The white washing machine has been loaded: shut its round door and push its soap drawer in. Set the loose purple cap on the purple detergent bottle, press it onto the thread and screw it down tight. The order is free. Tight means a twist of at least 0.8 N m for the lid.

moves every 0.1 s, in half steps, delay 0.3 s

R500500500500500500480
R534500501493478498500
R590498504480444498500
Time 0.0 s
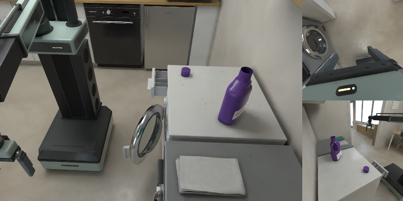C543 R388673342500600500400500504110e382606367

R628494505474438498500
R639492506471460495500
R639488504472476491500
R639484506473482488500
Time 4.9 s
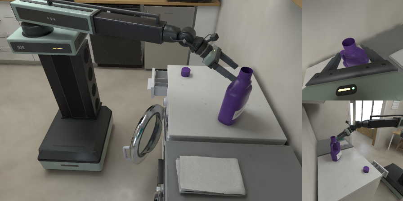C543 R596640443582548471466500406090e517608470

R575502485
R583504483
R559500489
R532498496
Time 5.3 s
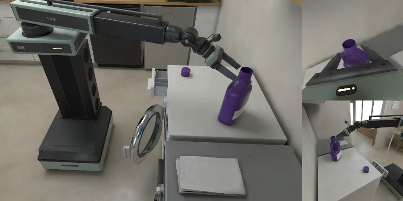C543 R603640441582549471466500406090e524607469

hold
hold
R498498501500500500460
R500500500500500500460
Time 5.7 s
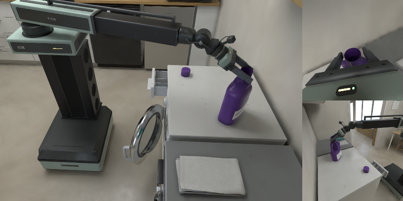C543 R612640440582549471466500406074e533607467

R500500500500500500460
R501500502500500500490
R503500501500500500490
R503500501500500500490
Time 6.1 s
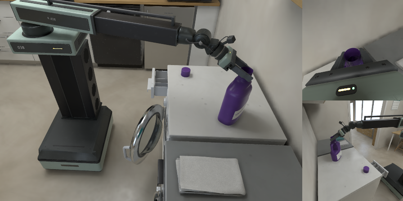C543 R611640439582549471466500406051e532607467

hold
R500500500
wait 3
R476488510498500494500
R448476520496500489500
R425474527497498491500
R415480531
R415492531499500498500e417502530
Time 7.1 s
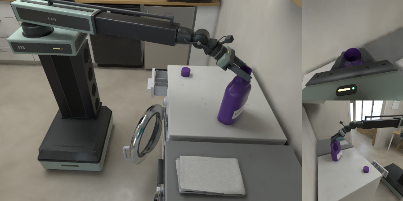C543 R605638442585544470466500406051e526608469

R417490530e417506530
R417492530e419508529
R417492530e420504527
R415492531498498501500e418504527
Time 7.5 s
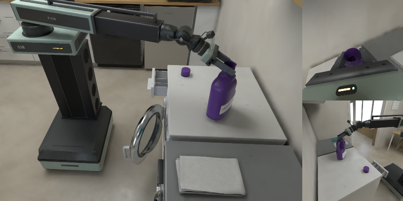C543 R590637448585544470467500406051e509607475

R417494530e422504526
R426500525501500502500e432506523
R436504524501500504500e444506521
R453508518502500506500e462506513
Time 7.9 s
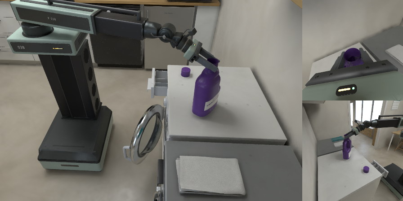C543 R573637454585545471468500405051e492607481

R470516510502500506529e479504507
R485510505501500504500e492504503
hold
R500504500
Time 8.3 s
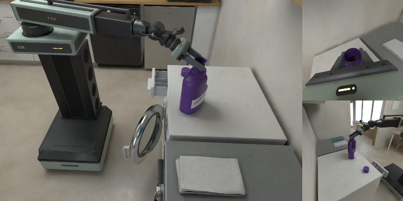C543 R563640457583549472467500405051e483607484

hold
hold
hold
hold
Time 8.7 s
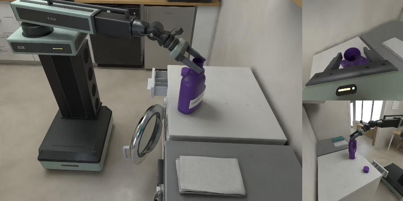C543 R562641458582550472468500405080e483608484

hold
hold
hold
hold
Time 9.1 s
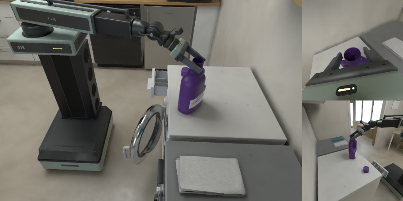C543 R562641458582550472468500405080e483608484

hold
R458500514500500500515
R418502532
R409504556501496502500
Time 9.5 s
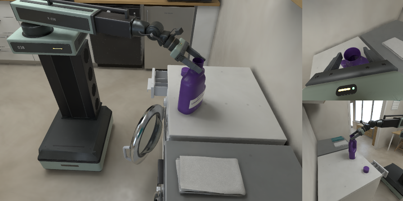C543 R562641458582550472468500405080e483608484

R430510574501492504500
R457516592503490508500
R479520606503486509500
R496522613504484511500
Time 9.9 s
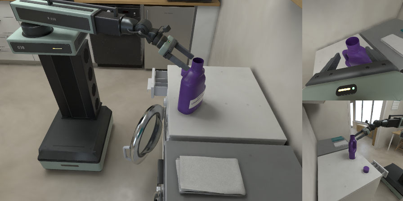C543 R545642470582551475471500404095e467608493

R500522614504484511500
R500522614502484512500
R500522614501482510500
R500522614502482512500
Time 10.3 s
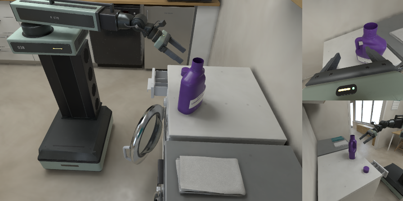C543 R543646494580558484481500402095e465608507

R500520612502482512500
R500518614502482512500
R500520606501484510500
R501512565502490506500
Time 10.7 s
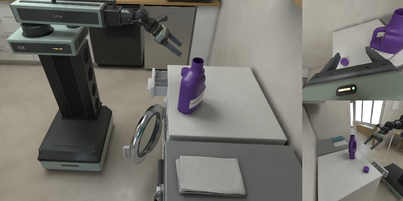C543 R543650514577563493491499400095e466607521

R499504523
hold
R500502500
hold
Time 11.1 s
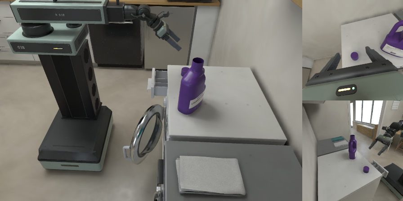C543 R543652529574567499499500400095e468607530

R502508499
R500520500e502518499
R500536500e502536499
R500550500e504544499
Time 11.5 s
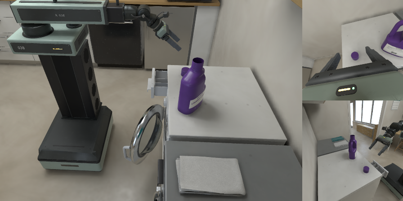C543 R543654529575567499499500400095e468608530

R500560500e508546499
R500558500500500500500e506546500
R500554500e504546499
R499554498e502546499
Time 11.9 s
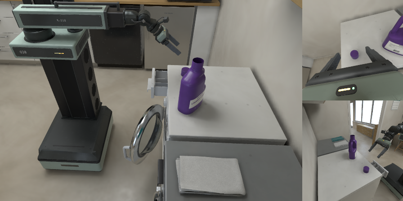C543 R543662529574568499499500400095e469617529

R499552498e502546499
R500552500e500546500
R500550500e500546500
R500542500e496546501
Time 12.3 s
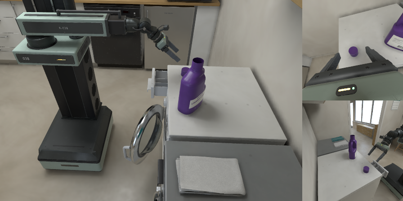C543 R543674529573568499499500400095e469627529

R500528500e494536500
hold
hold
hold
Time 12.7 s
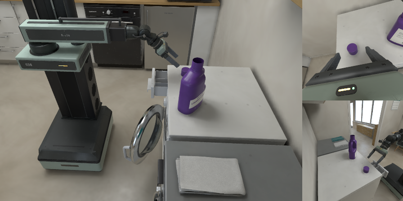C543 R543681529574567499499500400095e468636529

hold
R517542501500500525489
R532578502500500551500
R544586504501500561500
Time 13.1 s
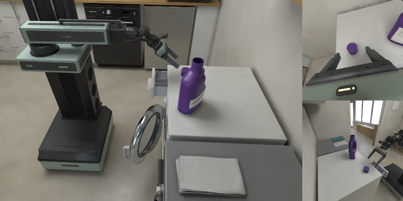C543 R543682529573568499499500400095e468636529

R537572504501500561500
R535558503501500559500
R532544502501500559500
R530528502500500557500
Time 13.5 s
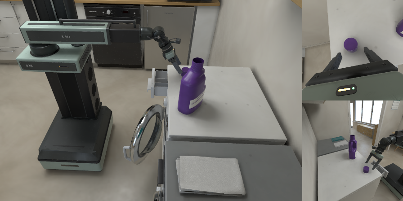C543 R551697530544590500499500400084e496636530

R530514502500500551500
R520506502500500532500
R506500500500500513500
hold
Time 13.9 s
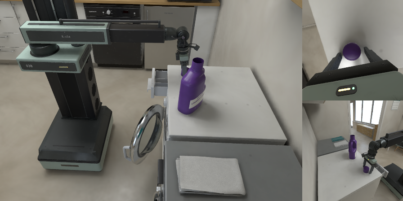C543 R557703530506600500499500400084e529636530

hold
R500500500500500500460
R500500500500500500460
R500500500500500500460
hold
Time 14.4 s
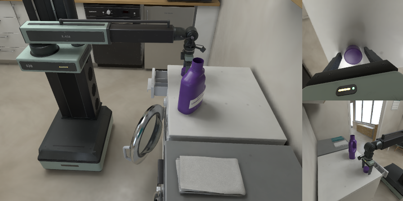C543 R558704530500600500499500400084e533636530

R500500500500500500460
R500500500500500500490
R500500500500500500490
R500500500500500500490
hold
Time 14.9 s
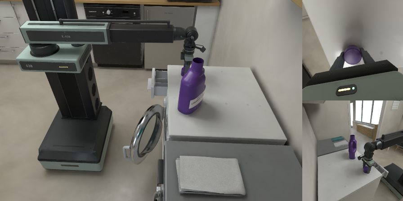C543 R558704530500600500499500400056e533636530

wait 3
R500498500
R500492500e497492499
R500482500e497484499
R499474498e497474499
R499466498e497466499
R500458500e498460501
R500448500e498454501
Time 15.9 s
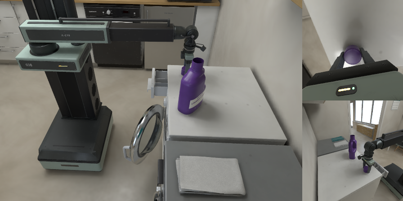C543 R558700530500600500499500400056e533633530

R500442500e498454501
R500440500e498454501
R500440500e498454501
R500442500e498454501
